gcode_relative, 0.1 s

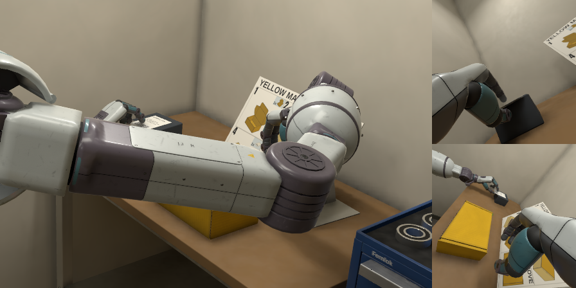R 858 -59 197, 4 12 -99, 28 95 13, 49, tips 22 23 153, 30 93 155, 6 93 154. L 872 535 79, 88 10 -47, -46 -6 -89, 8, tips 21 -38 153, 24 -78 155, 8 -54 93. Base. Camera -324 -1127 873, 63 68 -38, 75 -65 7

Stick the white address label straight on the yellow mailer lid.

T2 G91 G1 X0.0 Y0.0 Z0.0 A0.0 B0.0 C0.0 S2.8
T2 M100 (thumb) 0.0 -2.0 0.0
T2 M100 (index) 0.0 3.0 0.0
